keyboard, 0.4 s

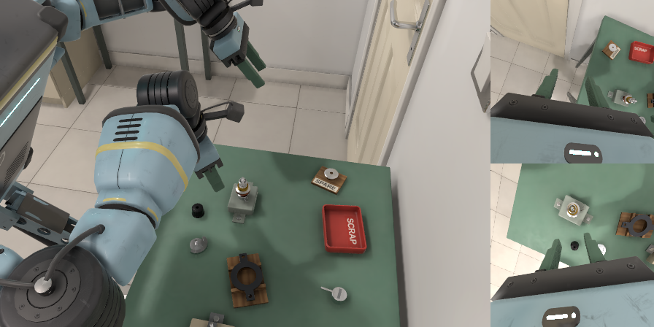R -69 557 492, 23 97 11, 45 0 -89, 44. L 24 494 728, 57 82 -3, -7 1 -100, 53. Base. Camera 662, -1 73 68, 100 1 0

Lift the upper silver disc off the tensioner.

R> d44 r5 w13 i7 l14
